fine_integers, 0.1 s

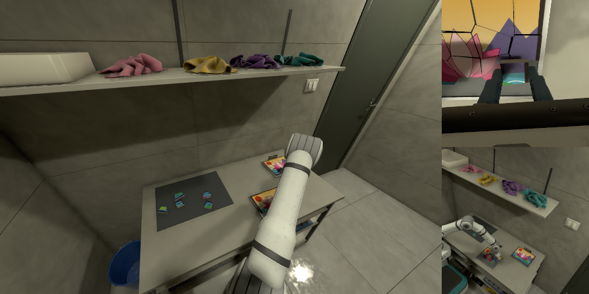R 394 -487 52, -7 0 -100, 6 -100 0, 38. Base. Camera 5 115 824, 76 -32 -56, -39 -92 0
39372,-48750,5198,31360,931,-1033,3765,0,0,0

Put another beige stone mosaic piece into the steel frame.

38365,-50382,4776,31313,-31,-1090,3288,10,-1,1
